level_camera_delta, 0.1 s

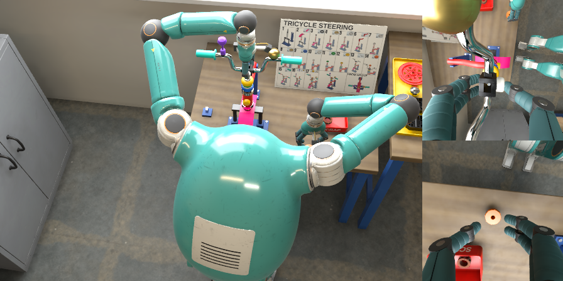R 279 1644 980, 0 100 0, -100 0 1, 40, tips 0 -29 145, 12 28 146, -12 28 146. L 38 1320 1094, 2 100 2, -16 3 -99, 35, tips 0 26 144, 12 -27 146, -12 -27 146. Base. Camera 1704, -6 85 52, 100 7 0

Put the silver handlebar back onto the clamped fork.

R500500500500500500501t500500500i500500500m500500500 L500503500500500500485t500463481i500533487m500534485
